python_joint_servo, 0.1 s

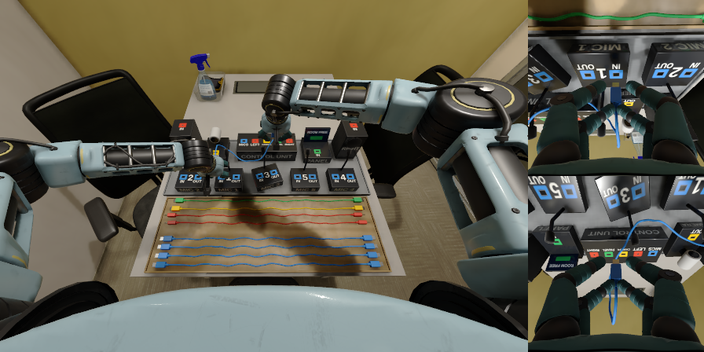R joints 93 18 -103 84 -110 69 163, 583 -35 231, 41 -1 -91, 2 100 0, 26, tips 19 -21 131, 19 21 131, -19 9 130, -19 -9 130. L joints 81 46 -109 109 49 -62 -12, 503 171 122, 41 2 -91, 1 100 2, 25, tips 19 21 131, 19 -21 131, -19 -8 128, -19 9 128. Torso joints 747. Base. Head 0 57. Camera 124 1 684, 54 0 -84, 0 -100 0
right.servo_j([1.628, 0.312, -1.804, 1.471, -1.912, 1.212, 2.850])
right.gripper.move(0.026)
right.move_thumb(0.019, -0.021, 0.131)
right.move_index(0.019, 0.021, 0.131)
right.move_middle(-0.019, 0.009, 0.130)
right.move_ring(-0.019, -0.009, 0.130)
left.servo_j([1.418, 0.799, -1.909, 1.907, 0.847, -1.082, -0.212])
left.gripper.move(0.025)
left.move_thumb(0.019, 0.021, 0.131)
left.move_index(0.019, -0.021, 0.131)
left.move_middle(-0.019, -0.008, 0.128)
left.move_ring(-0.019, 0.009, 0.128)
torso.move(0.747)
base.move(0.000, 0.000, 0.000)
head.move(-0.002, 1.000)

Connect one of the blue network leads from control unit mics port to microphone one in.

right.servo_j([1.621, 0.308, -1.812, 1.468, -1.932, 1.202, 2.868])
right.move_middle(-0.019, -0.005, 0.123)
right.move_ring(-0.019, 0.004, 0.123)
left.servo_j([1.408, 0.794, -1.911, 1.902, 0.827, -1.080, -0.195])
left.move_middle(-0.019, 0.008, 0.119)
left.move_ring(-0.019, -0.008, 0.118)
